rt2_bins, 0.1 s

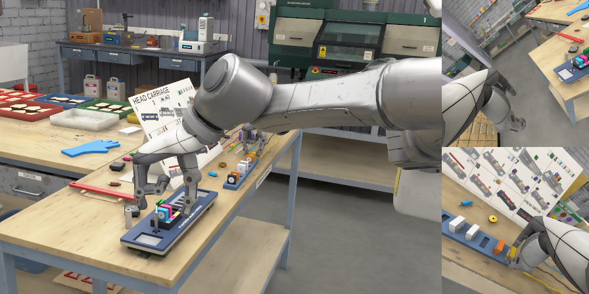R 644 -334 43, 0 0 -100, 100 9 0, 12, tips 15 29 134, 16 69 136, 7 47 80, -11 43 71. L 433 510 229, 0 0 -100, -97 -24 0, 37, tips 13 -14 134, 16 -88 136, 7 -47 80, -11 -43 71. Base. Camera 54 1060 551, 43 -85 -31, -88 -47 5

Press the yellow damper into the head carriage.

0 128 128 128 128 128 128 255 128 132 127 129 122 127 128 128 127 128 127 127 128 128 128 128 128 128 163 128 128 128 128 128 128 128 128 128 128 128 128 128 128 128
